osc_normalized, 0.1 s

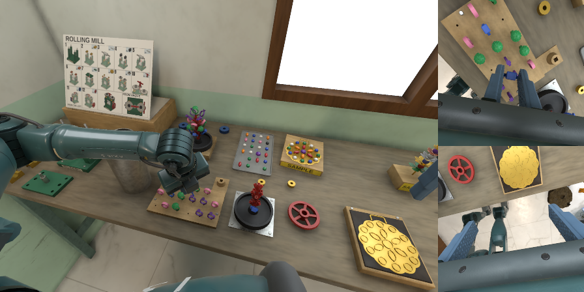R 377 -299 286, 0 0 -100, 0 -100 0, 110. L 403 191 106, 27 8 -96, 70 -70 14, 22. Base. Head 16 41. Camera 110 23 546, 72 20 -66, 27 -96 0

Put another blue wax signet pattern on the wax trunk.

[0.000, 0.000, 0.000, 0.000, 0.000, 0.000, -1.00, 0.020, -0.071, 0.008, -0.041, 0.038, 0.093, 0.62, 0.000, 0.000, 0.000, 0.000, 0.000]
